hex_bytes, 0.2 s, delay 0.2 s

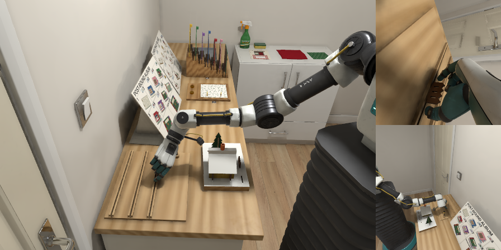R -117 775 785, -56 83 0, -4 -2 -100, 38, tips 15 10 125, 15 84 125, 7 43 74, -10 41 66, -21 39 60. Base. Camera 810, 0 57 82, 100 0 0

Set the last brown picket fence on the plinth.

800800800800800800AE78018138008007E4800800800800800800800800800800800800800
